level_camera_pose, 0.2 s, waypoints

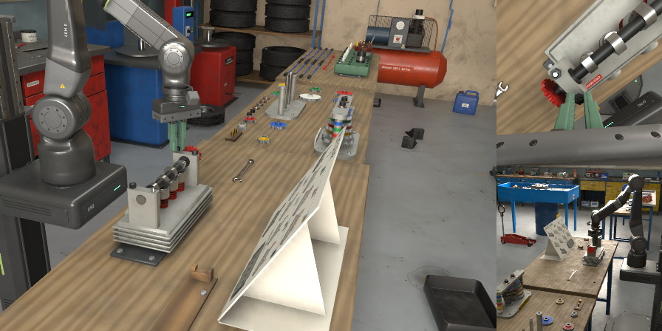R -158 419 1080, 0 100 -1, -79 0 -62, 12. Base. Camera 1400, 2 40 92, 100 -5 0
R461605520500600499421500438012 B500500500

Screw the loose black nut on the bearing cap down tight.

R461604520500600499401500485000
